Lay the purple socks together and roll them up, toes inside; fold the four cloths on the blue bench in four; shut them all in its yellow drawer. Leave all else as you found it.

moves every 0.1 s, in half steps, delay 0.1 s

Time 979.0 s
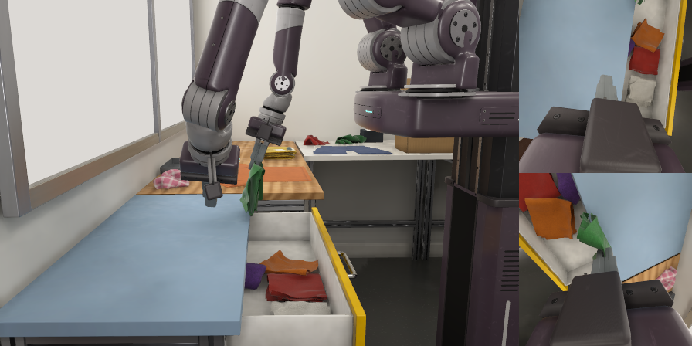C511 R495552533466594499407467512003e534431537 L477551450493578562599510498000e512445424

R506498506498506498500
R512500512494514496500
R516500516492518494500
R518498520492522494500
R522500522492524494500
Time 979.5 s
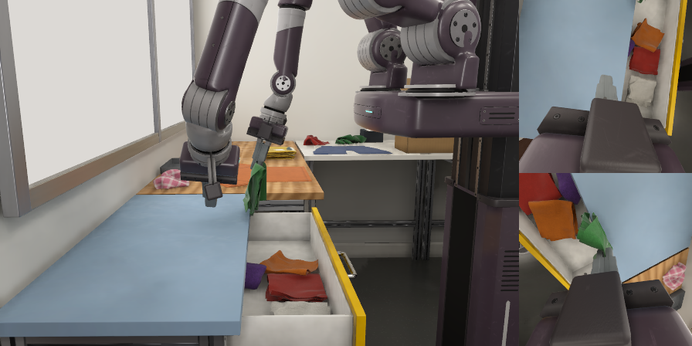C511 R497552535468595498407470521003e535431539 L477551450493578562599510498000e512445424

R522500522492524494500
R520500520492524494500
R518500520490522494500
R518502520490522494500
R518502520492524494500
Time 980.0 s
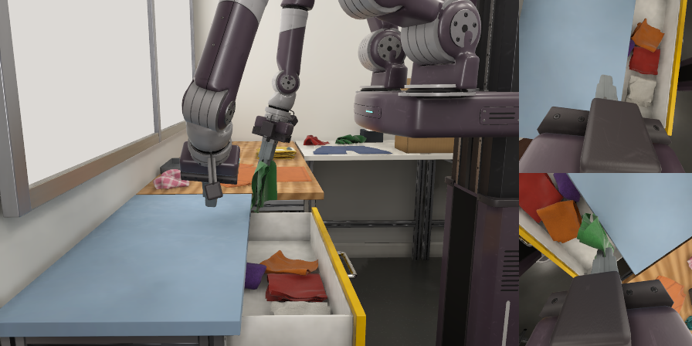C511 R503552541474596496413478545003e536430545 L477551450493578562599510498000e512445424

R518504520496526492500
R516506520498526492500
R516508518498524492500
R516508516498524492500
R516508518498526494500
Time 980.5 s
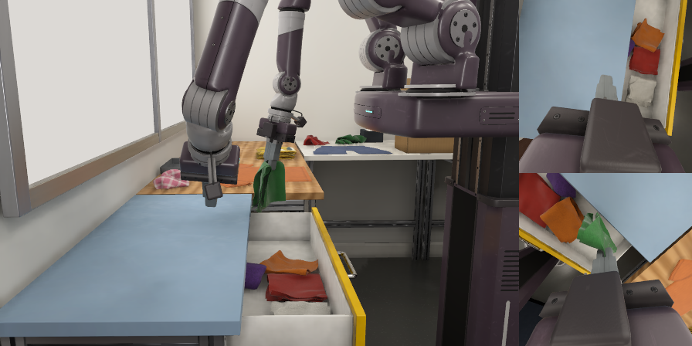C511 R507554546480598498425486565003e533430547 L477551450493578562599510498000e512445424

R516508518498526494500
R514508516498524492500
R514508516498524492500
R514508518498524494500
R514508518498524494500
